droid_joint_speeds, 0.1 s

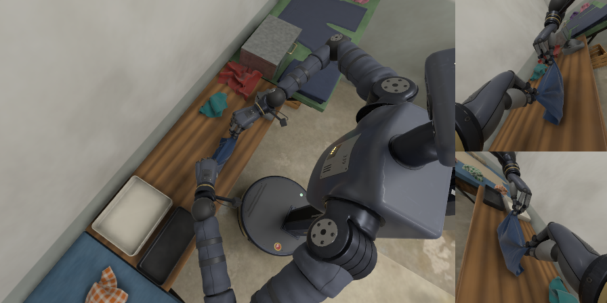R joints 64 52 -96 121 21 -18 46, 446 -29 111, 22 39 -89, 45 77 45, 0, tips 17 42 126, 26 50 126, 7 48 126, -10 43 56, -22 42 51. L joints 23 64 -46 120 90 -26 -34, 449 140 115, 22 -39 -89, -45 77 -45, 0, tips 15 -50 124, 27 -55 127, 4 -46 125, -13 -47 122, -28 -49 110. Torso joints 716. Base. Camera 311 347 876, 14 -35 -92, -85 -52 7

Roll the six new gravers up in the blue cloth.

[0.36, -0.02, -0.23, 0.02, 0.32, 0.01, -0.08, 1.00, 0.000, 0.000, 0.000, 0.000, 0.000, 0.000, 0.000, 0.000, 0.000, 0.000, 0.000, 0.000, 0.000, 0.000, 0.000, 0.09, 0.03, 0.00, 0.12, -0.33, -0.05, 0.40, 1.00, 0.000, 0.000, 0.000, 0.000, 0.000, 0.000, 0.000, 0.000, 0.000, 0.000, 0.000, 0.000, 0.000, 0.000, 0.000, 0.000, 0.000, 0.000, 0.00]
